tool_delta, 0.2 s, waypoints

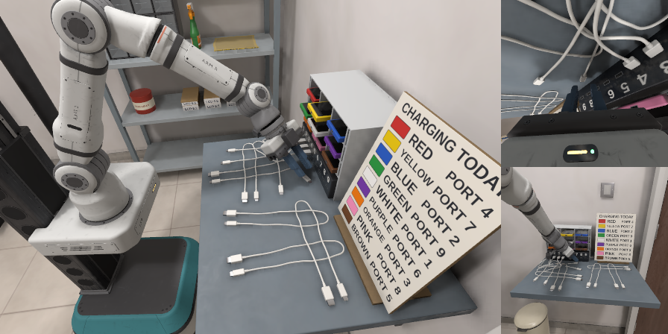R 119 469 519, 57 74 -35, 66 -17 73, 24. Camera 508, -3 66 75, 100 5 0

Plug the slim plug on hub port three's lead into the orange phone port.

R509500509
